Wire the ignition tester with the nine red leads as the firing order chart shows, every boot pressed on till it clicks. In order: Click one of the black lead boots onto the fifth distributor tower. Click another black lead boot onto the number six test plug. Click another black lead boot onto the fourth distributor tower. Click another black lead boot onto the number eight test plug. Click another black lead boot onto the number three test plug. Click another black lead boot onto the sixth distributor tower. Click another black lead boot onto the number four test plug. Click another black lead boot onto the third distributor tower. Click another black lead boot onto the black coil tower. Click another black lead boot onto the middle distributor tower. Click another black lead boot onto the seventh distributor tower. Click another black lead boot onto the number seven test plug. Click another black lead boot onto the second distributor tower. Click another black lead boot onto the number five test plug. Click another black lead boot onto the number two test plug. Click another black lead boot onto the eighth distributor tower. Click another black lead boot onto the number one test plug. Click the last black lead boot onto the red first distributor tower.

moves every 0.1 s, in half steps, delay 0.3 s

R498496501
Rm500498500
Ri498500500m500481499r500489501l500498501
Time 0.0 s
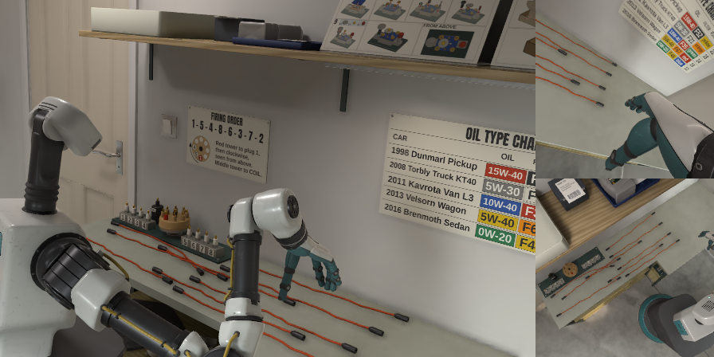C515 R526634536500600500578500563096t515488623i521606624m504606625r487607622l472604602e489650478

Ri496500500m500456485r500458494l502476507
Ri495500500m502445462r502437467l506446496
Rm502460456r503450448l507439468
Ri498500500l505462455
Rl501489465
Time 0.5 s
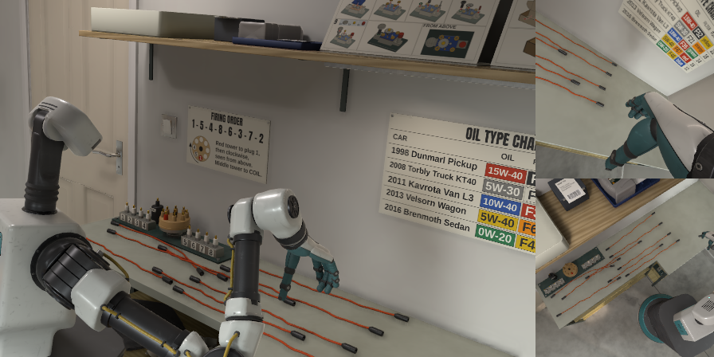C515 R526634536500600500578500563086t515488623i518605624m504572617r487576620l473589608e489650478

Rm500499494l500500486
Rt500501500i500499500m500500495r500501495l500501494
R497496503t500512501i500489501
R497496505t500514501i500488501
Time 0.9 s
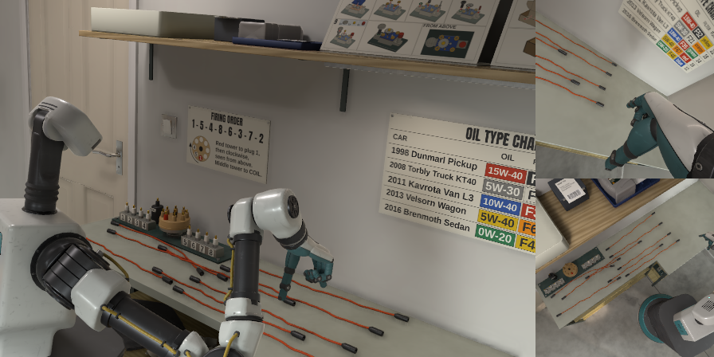C515 R526634536500600500578500563072t515488623i515605624m506543579r490540571l478538564e489650478

Rt500515501i500485501r500500499
Rt500513500i500486500
Rt500513500i500487500
Rt500513500i500488500
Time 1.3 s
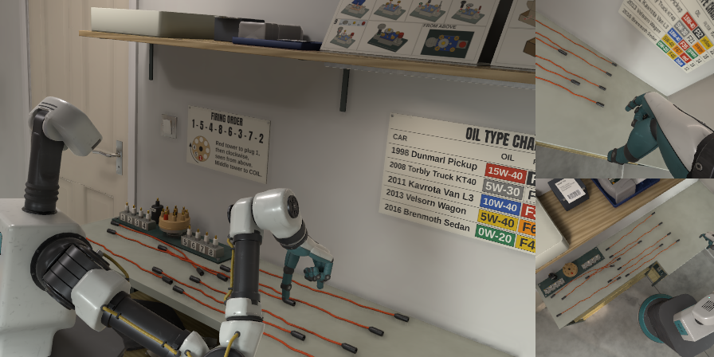C515 R526634537500600500578500563054t515500624i516594625m506544574r490541566l478539560e489651479

Rt500511500i500488500
Rt500509500i500489500
Rt500509500i500495500
R495496503t500502500i499496500
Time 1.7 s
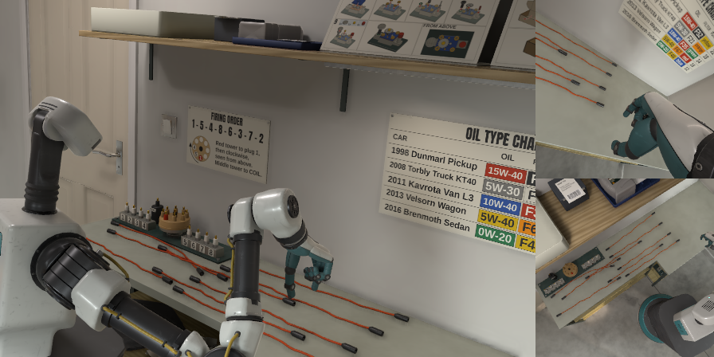C515 R526634537500600500578500563030t515516624i516577625m506544574r490540566l478539560e489651480

R493494502t500503500
Rt500505499i500494499l500500499
Rt500502500i500499500
Rt500506499i501493499r500500499
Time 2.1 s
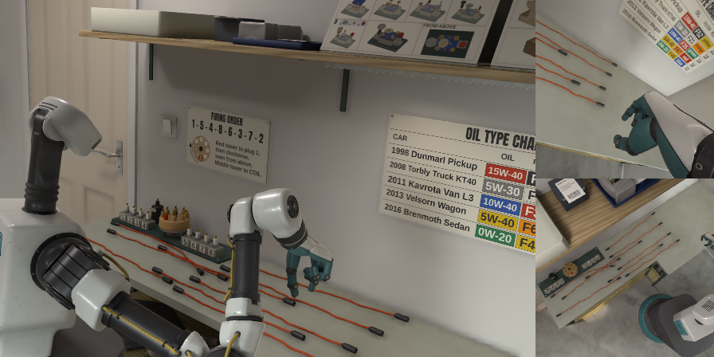C515 R526634537500600500578500563018t515524625i515569625m506543574r490540566l478539560e489651480

Rt500499500i500501500r499500500l501500500
R498494501r499500500
R496486501r500500501e496488491
R496470499500500498500e494474490
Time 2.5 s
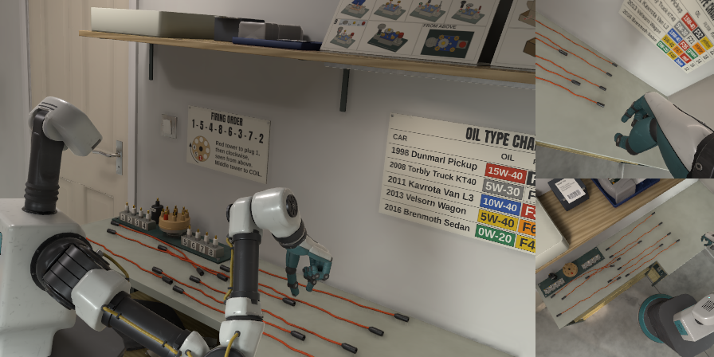C515 R526633537500600500578500563011t515528624i516564625m506543574r490540566l478539559e489651480

R493444496503500497500e491454487
R487424495503500495500e494442492
R485408492505500495500e497432495
R487416495503500495500e496436493
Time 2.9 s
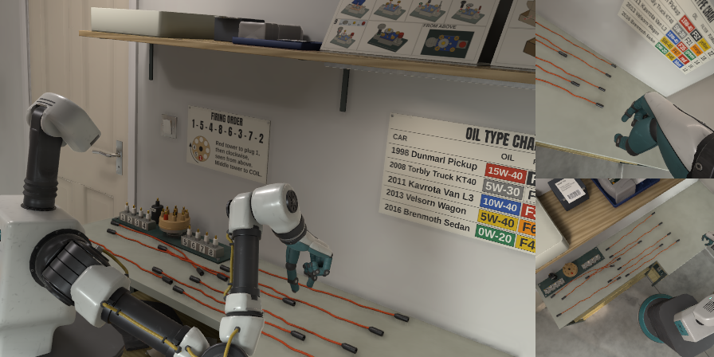C515 R526630536500600500578499563014t515526624i516567625m506544574r490540567l479539559e489649480

R489424495503500497500e494440490
R491430496503500497500e493442488
R490440498503500497500e491448485
R494464499e488462481
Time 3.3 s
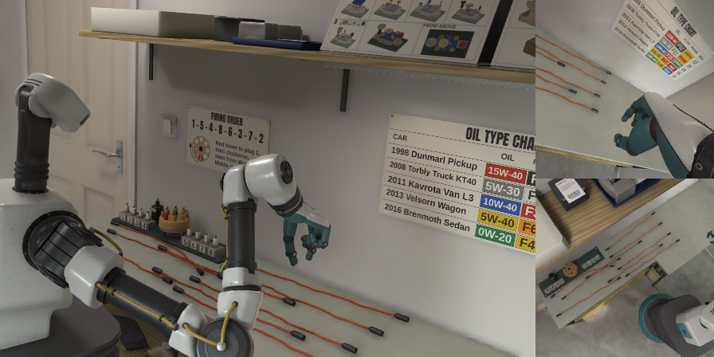C515 R524614535504600504578495563014t515526624i516567625m506544574r490540567l479539559e488637480

R496484501e490480481
Re495492488
hold
hold
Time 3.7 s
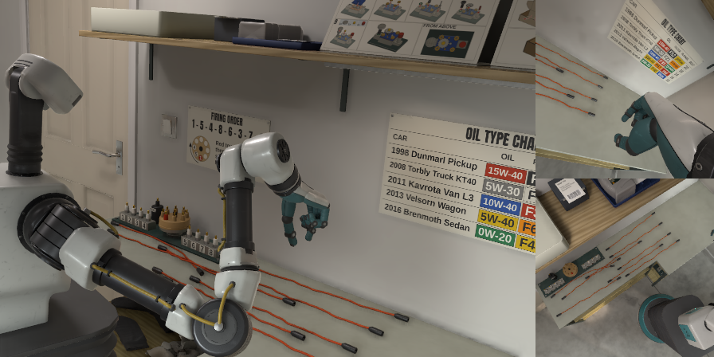C515 R523604534506600505578493563014t515526624i516567625m506544574r490540567l479539559e487627479

hold
hold
B504505505
B511515514
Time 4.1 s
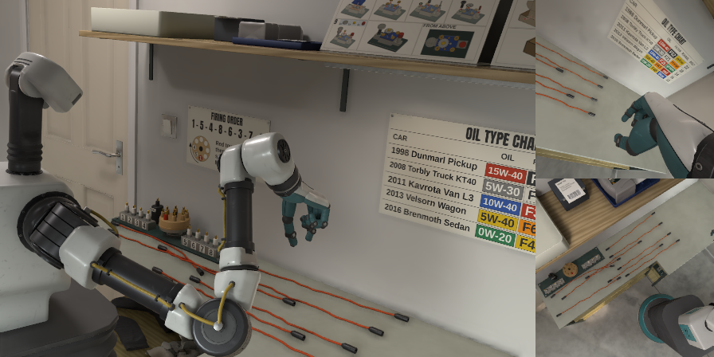C515 R523605534505600505578493563014t515526624i516567625m506544574r490540567l479539559e486627478

B519525524
B526535533
B532543540
B536548545
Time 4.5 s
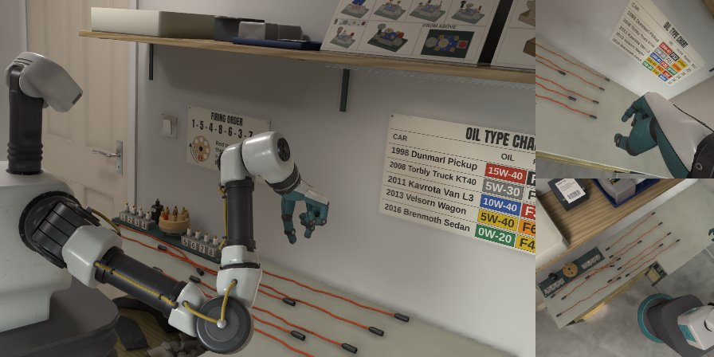C515 R522604541505600506576492565014t515526624i516567625m506544574r490540567l479539559e487627484

B537550547
B538552548
B536550546
B533545542
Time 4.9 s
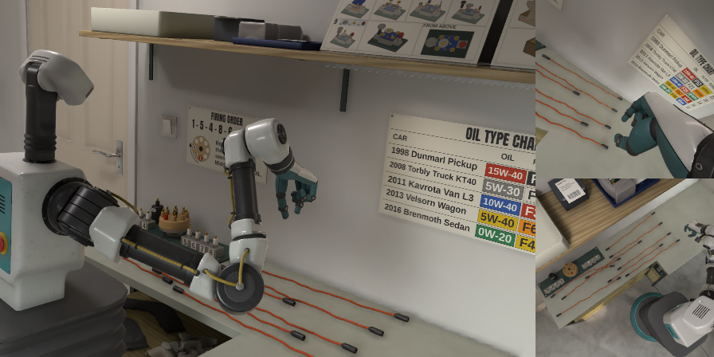C515 R519604584505600506567493574014t515526624i516567625m506544574r490540567l479539559e492627519

B528538536
B522530529
B515520520
B508509510
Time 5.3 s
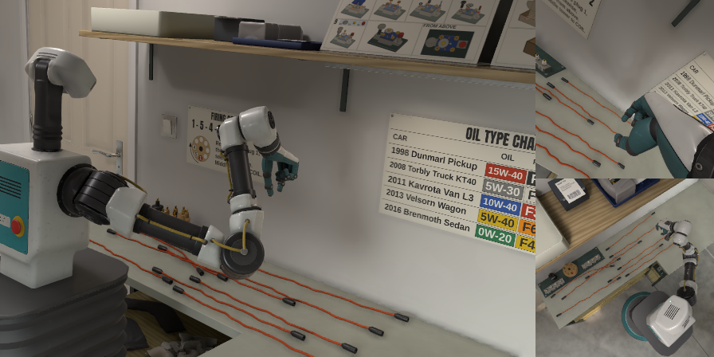C515 R509604628504600506557493582014t515526624i516567625m506544574r490540567l479539559e491626559

hold
hold
hold
hold
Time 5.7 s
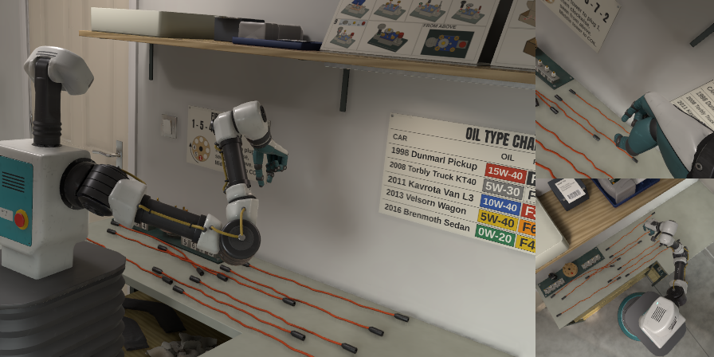C515 R504604644504600506553493585014t515526624i516567625m506544574r490540567l479539559e489625576

hold
R494496507
hold
hold
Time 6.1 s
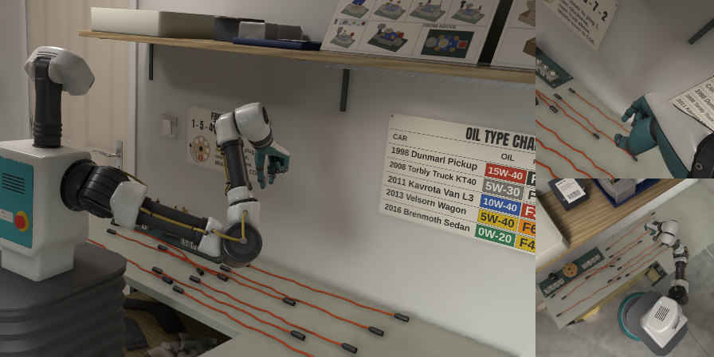C515 R505604642503600507553493584014t515526624i516567625m506544574r490540567l479539559e489626578

hold
hold
hold
R497496503
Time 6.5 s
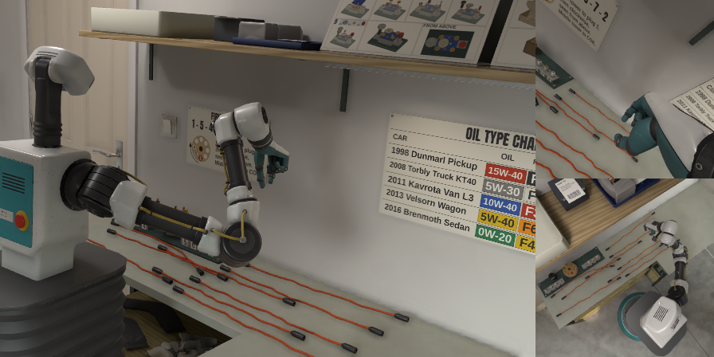C515 R505604642504600507553493585014t515526624i516567625m506544574r490540567l479539559e489626578

R499500512503500503500
R506508526507498506500
R510516542510498511500
R514526557513498516500
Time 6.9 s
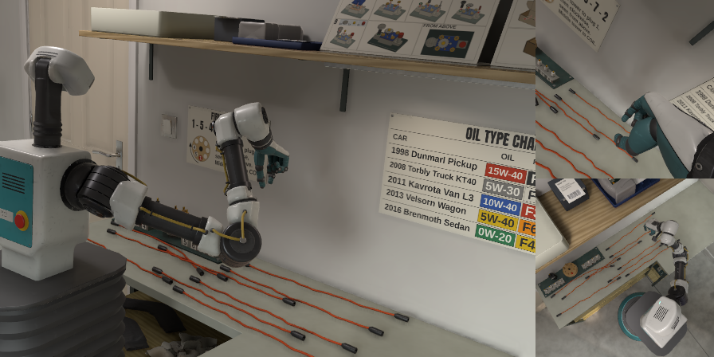C515 R505605643503600507553492585014t515526624i516567625m506544574r490540567l479539559e489627578

R517538572516498519500
R519550585519498521500
R519562596519498523500
R513576602518500525500
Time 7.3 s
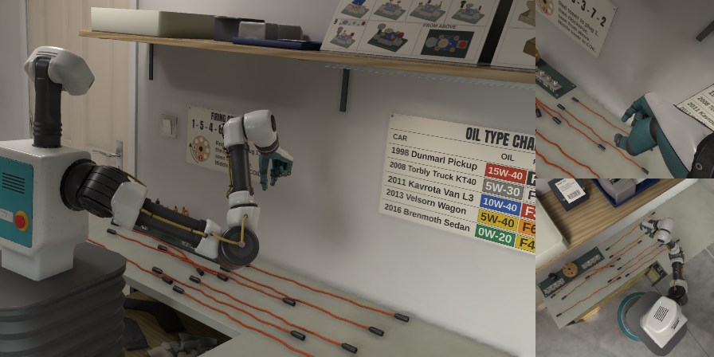C515 R507609652494599514552491585014t515526624i516567625m506544574r490540567l479539559e487631583

R505592609516500525500
R496604613516502525500
R485614614512502524500
R475620607509504523500
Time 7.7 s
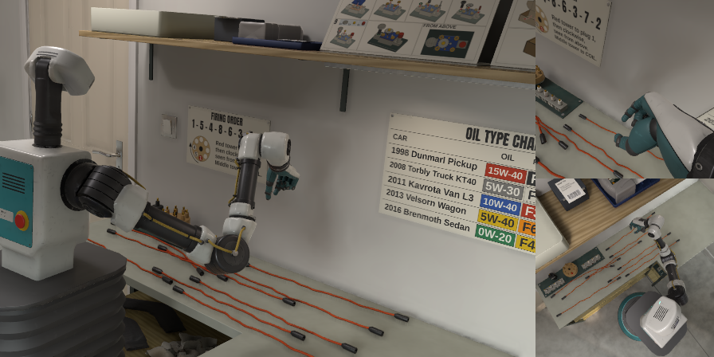C515 R510623671478594526553490584014t515526624i516567625m506544574r490540567l479539559e481640595

R462622602507502520500
R450618592504502517500
R442612582502502515500
R441598570501500513500
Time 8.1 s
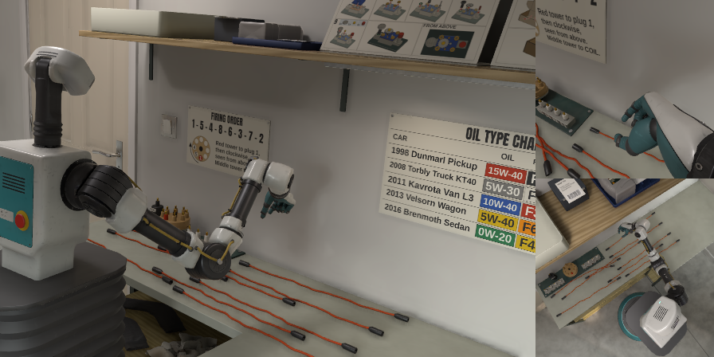C515 R507645694462587533556493583014t515526624i516567625m506544574r490540567l479539559e468651608

R442584555499500510500
R450564543499500506500
R462544529499500504500
R477524517
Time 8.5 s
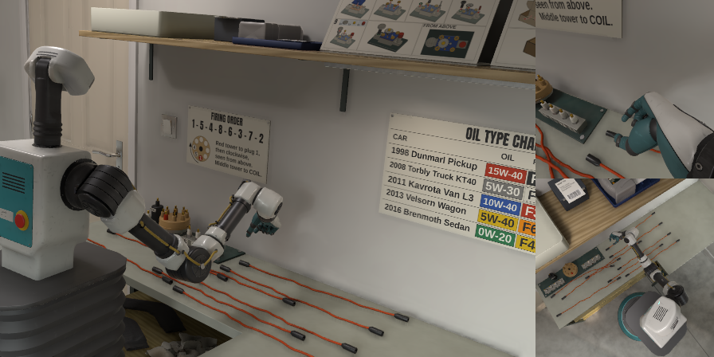C515 R496667709453582533556498583014t515526624i516567625m506544574r490540567l479539559e455657617

hold
R496498499
hold
hold
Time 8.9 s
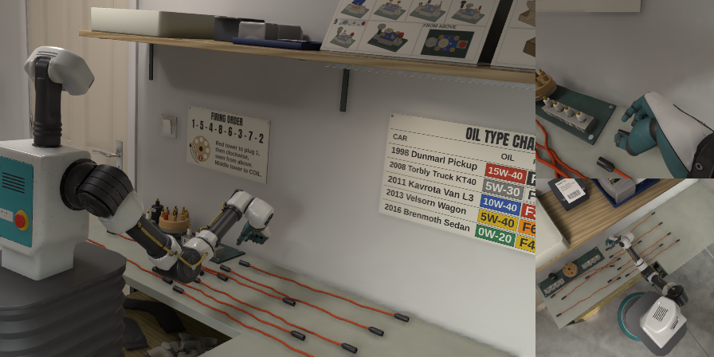C515 R490676715451581533556500583014t515526624i516567625m506544574r490540567l479539559e448659621

R498498501
R503512505
R508530508
R513556514500502500500
R516568519500504498500
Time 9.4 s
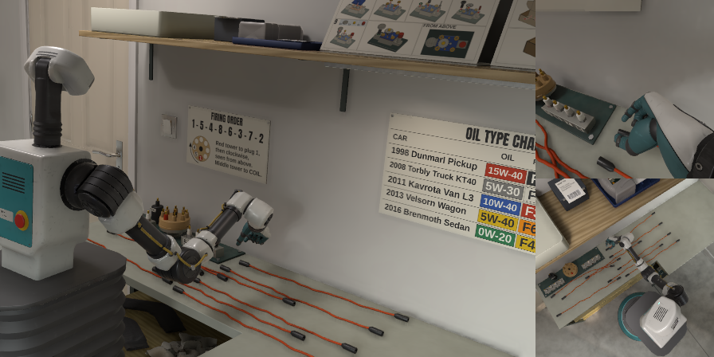C515 R490676715451581533556500583014t515526624i516567625m506544574r490540567l479539559e448659621

R513564516
R506548510
R501534502500502500500
R498526500
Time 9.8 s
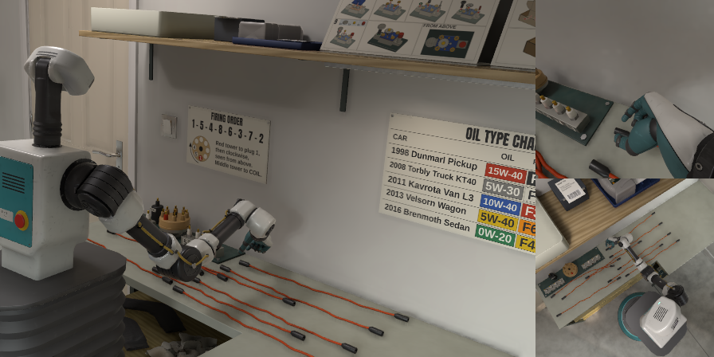C515 R492686718451581533557500582014t515526624i516567625m506544574r490540567l479539559e448658623

R498518500
R498514500
hold
R496500499
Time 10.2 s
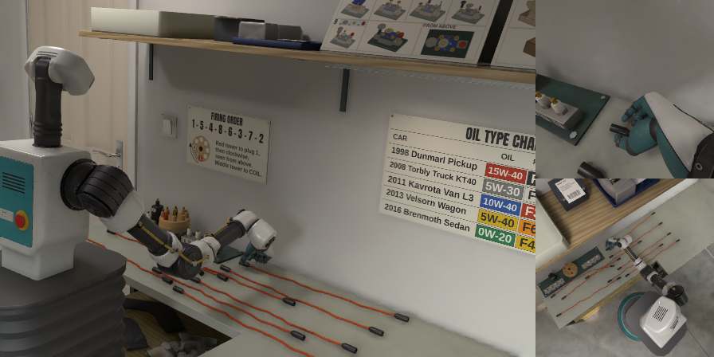C515 R494695719452581534558500582014t515526624i516567625m506544574r490540567l479539559e448657624

hold
hold
hold
R498498500
Rt500504500i500497500
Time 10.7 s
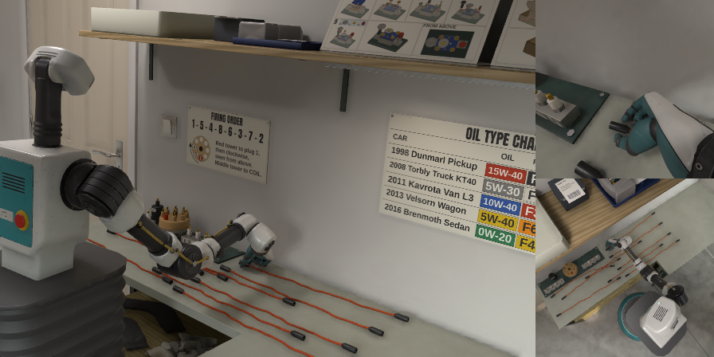C515 R494697719452581534558500582014t515526624i516567625m506544574r490540567l479539559e448657624

hold
Ri499497500
Rt499504500i500496500
hold
Rt499504500i500496500
Rt499504500i500496500
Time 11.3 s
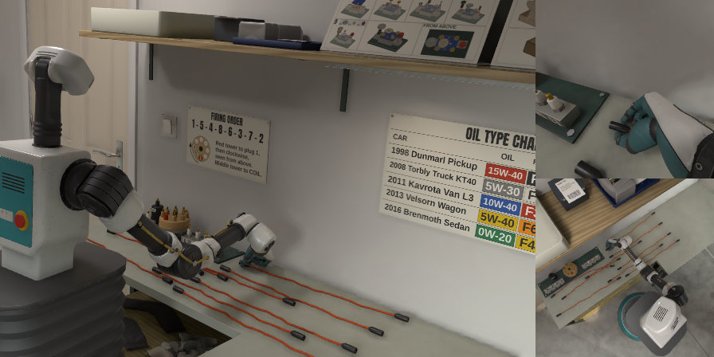C515 R494697719452581534558500582010t516529624i515564625m506543574r490540567l479539559e448657624

Rt499504500i500496500
Rt499502499i500498499r500500499
Rt500509497i502492497m500500498r500500498l500501499
Rt500515495i502486495m500500497r500500497l500500497
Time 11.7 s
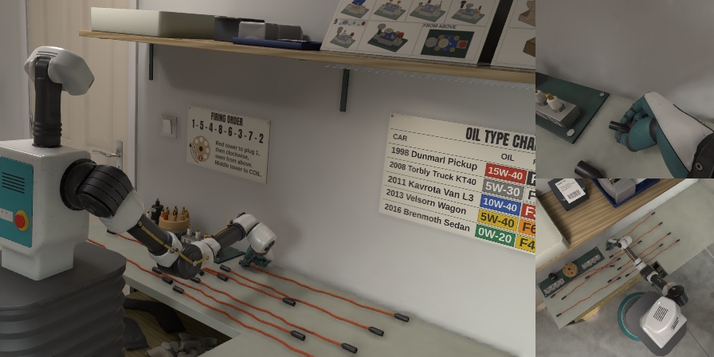C515 R494697719452581534558500582005t516532625i516560626m506543574r490540567l479539559e448657624

Rt500512496i502490496r500500497l501500497
Rt499507498i500495498m500500497r500500497l501500497
R496490499m500500497r500500497
R496484499m500500497r500500497l500500498
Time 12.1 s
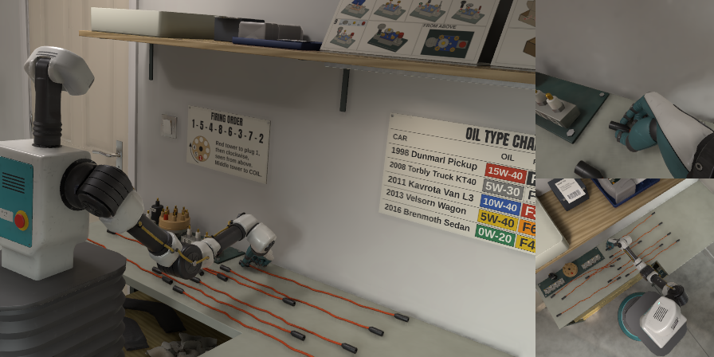C515 R494697719452581534558500582003t516533624i516559625m506544572r490540564l479539557e448657624

R498478500t500506498i501494498m500500497r500500497l500500498
R498480500
R498484500t501506498m500500497r500501498l500501498
hold
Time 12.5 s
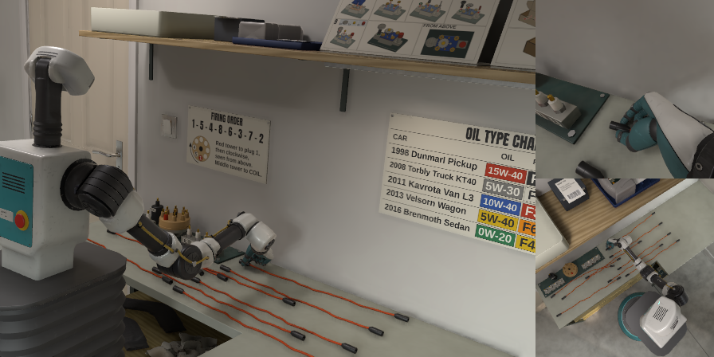C515 R494696719452581534558500582003t515533624i516560625m506544569r490540561l479539555e448658624

Rm500500497r500501498l500501499
hold
hold
R496480499499498496500t501511497i501490497m500501500r499502499l500501500
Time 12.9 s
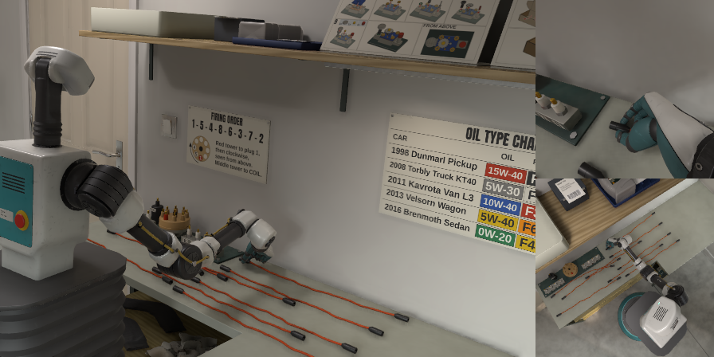C515 R494694719452581534558500582004t515533624i516559625m506544565r490541558l479540552e448657624

R496462499501496490500t502515495i502486495m500501500l500501499
R490436489499492481500t502516495m500501499
R483426477497486472500t502515495i503485495
R477426461497482464500t502516495i503484494r500500499
R472442449497482462500t502520493i503480492
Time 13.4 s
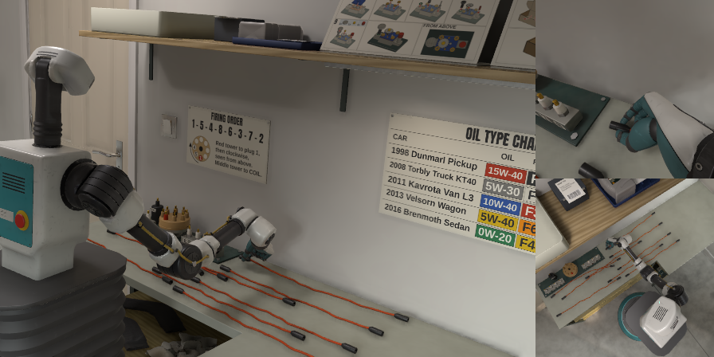C515 R494691719454582533557499582003t516534624i516559625m506545564r490543557l478541552e448658624

R469458443497482462500t503523491i504477490
R468468440495480462500t503527489i505474488
R468474440495480462500t504530486i506471485
R466478440495480462500t504533484i506469483
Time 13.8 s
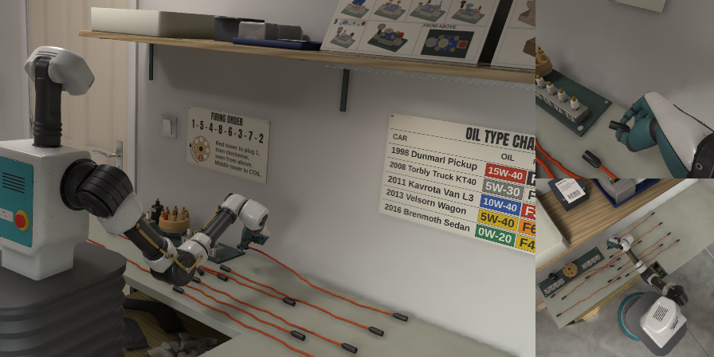C515 R491678712470591528547488588003t516534624i516559625m506545563r490543556l478541551e444662620

R465480435495482462500
R464480433495482464500i506468483
R463480427497482464500
R464478425496482466500
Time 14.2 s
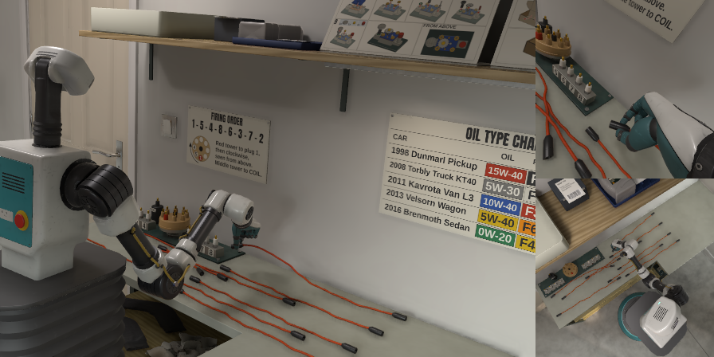C515 R486673700492597523531480593002t516535624i516559625m506545563r490543556l478541551e437669614

R469482436496486474500
R476486455498492485500
R487492478498496493500
R494496492t503525489i504474488m500500499r500501499l500501499
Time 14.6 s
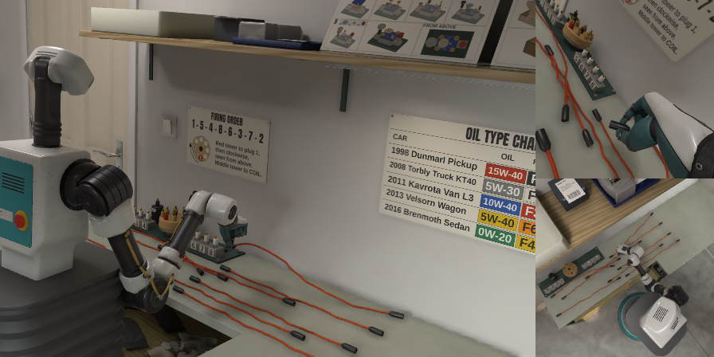C515 R480670686514597521514477596002t516535624i516559625m506545563r490543556l478541551e428675607

Rt503517494i503482493
Rt502513496i501485495
Ri501485494
Rt502514495
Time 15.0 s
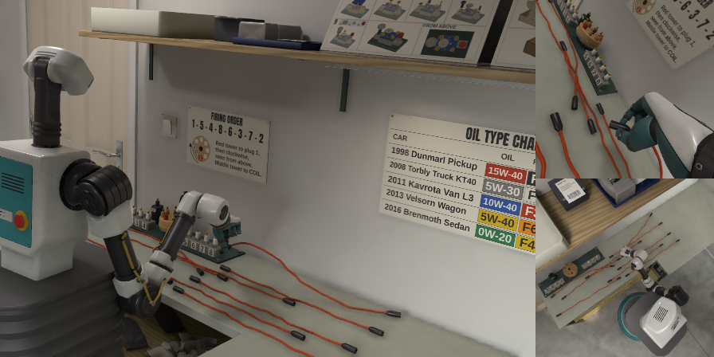C515 R477668680520596521509477597002t516535624i517559625m506545563r490543556l478542551e425677604

hold
R498496500 B501505500
B502513500
B503521500
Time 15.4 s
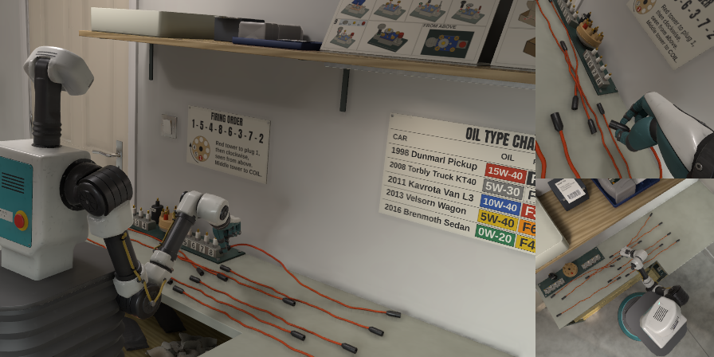C515 R477668680520596521509477597003t517533624i516558625m506545562r490543555l478542550e425677604

B503529500
B504537501
B506545501
B507550500
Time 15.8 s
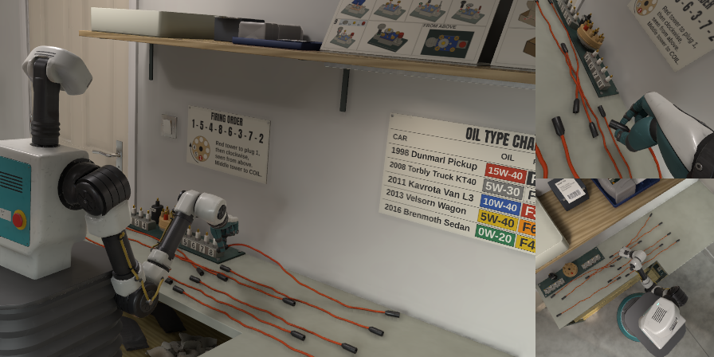C515 R474669682519596521509477597003t517533624i516558625m506545562r490543555l478542550e421677607

Rt500516494i502487495m500500501l501499501 B507556500
B508561501
B508565501
B509568500
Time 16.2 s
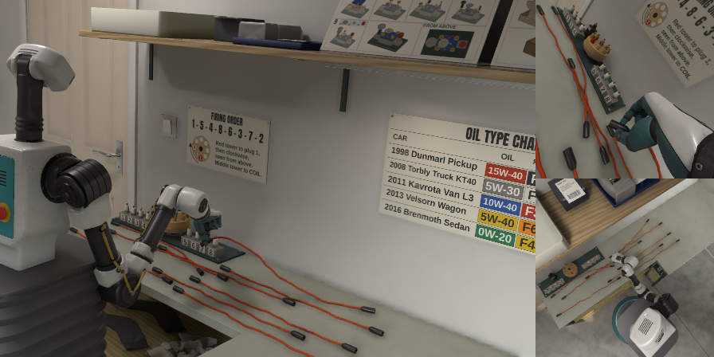C515 R459668694520596521509477597003t517533624i516558625m506545562r490543555l478542550e406677619

B509570500
B509572501
Rt500514496i502485495 B509571501
B509570501
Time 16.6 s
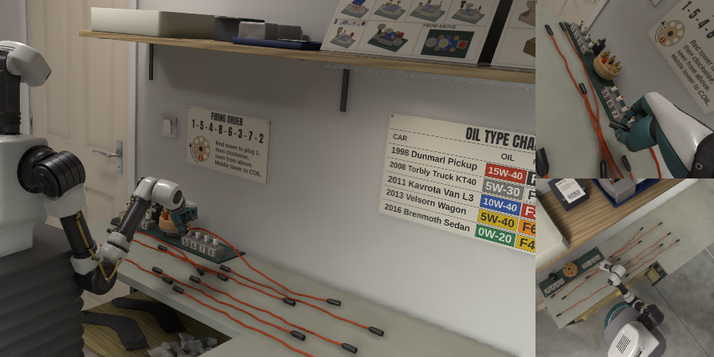C515 R438668712520596521509477597003t517534624i516559625m506545563r490543555l478542551e385677636

B509567501
B508564501
B507560500
B507555500
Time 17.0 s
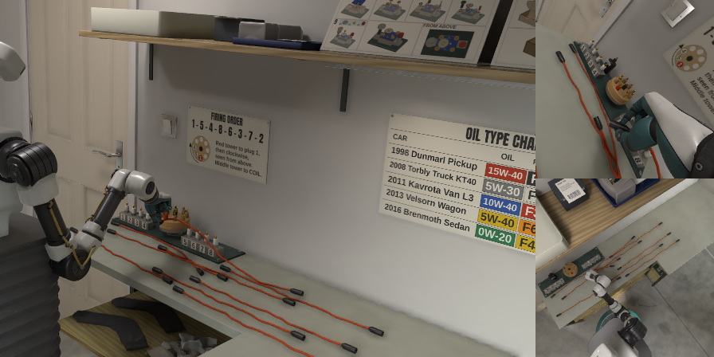C515 R413668732520596521509477597003t517534624i516559625m506545563r490543555l478542551e362677656

B507550500
B506543501
B504537501
B503529500
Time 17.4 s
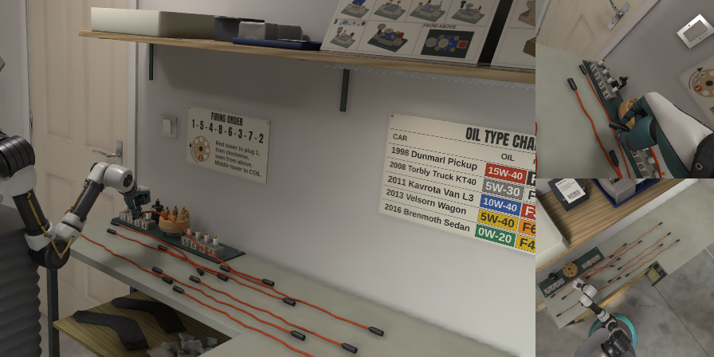C515 R393668749520596521508477597003t517534624i516559625m506545563r490543555l478542551e341677672

B502520500
B502512500
hold
hold
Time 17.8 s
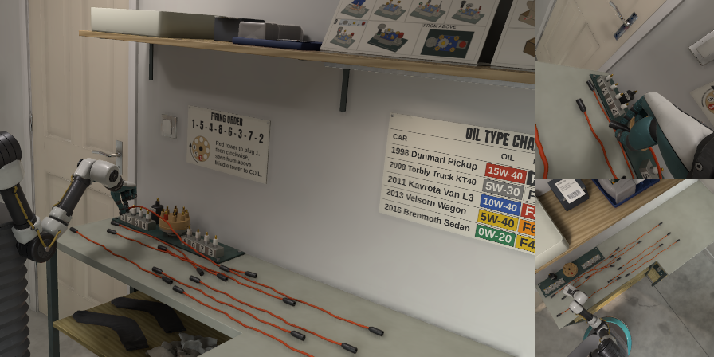C515 R380668760520596521508477597003t517534624i516559625m506545563r490543555l478542551e328677682

hold
hold
hold
hold
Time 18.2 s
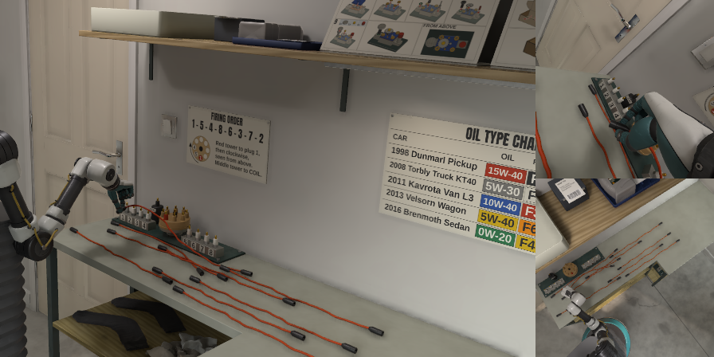C515 R378668761520596521508477597003t517534624i516559625m506545563r490543555l478542551e326677685

hold
hold
R508490500499498496500
R518484501499494489500
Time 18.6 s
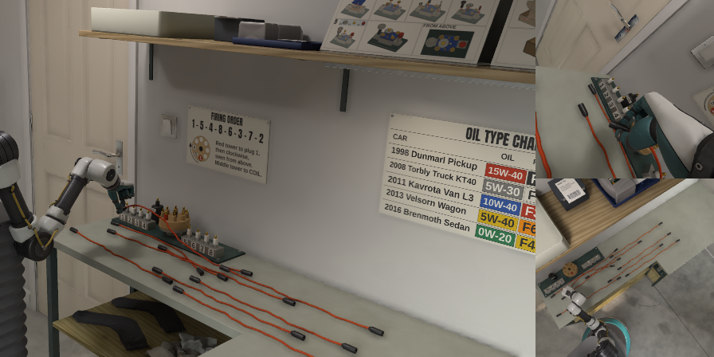C515 R378668761519596521508477597003t517534624i516559625m506545563r490543555l478542551e326677685

R532476502499490479500
R540474504498486468500
R544474507497484464500
R543476509497482462500
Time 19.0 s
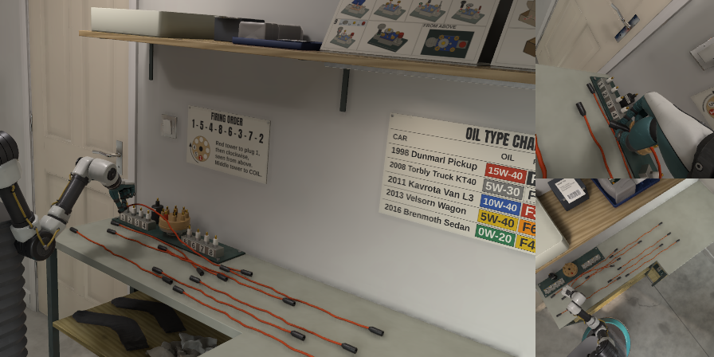C515 R380667761522595521506478597003t517534624i516559625m506545563r490543555l478542551e328677685

R541480510497482462500
R538482512498482460500
R535484515498482460500
R534488519498482460500
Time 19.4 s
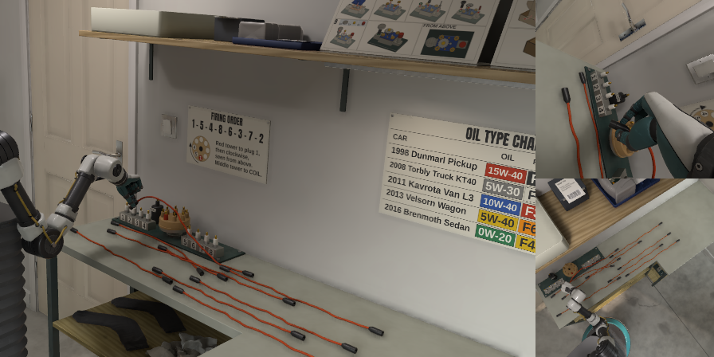C515 R389663763540589522491480598003t517534624i516559625m506545563r490543555l478542551e334675685

R535492523497482462500t499515495
R538494528497482462500
R541498535497482462500
R545500542497482462500
